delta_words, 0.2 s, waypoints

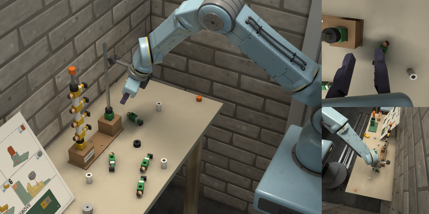R -103 1038 1376, -41 91 7, 18 1 98, 33. Camera 1150, 1 62 78, 100 -1 0

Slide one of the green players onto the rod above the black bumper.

R right 17 down 26 away 8 tipnear 1 cw 21 tipright 3
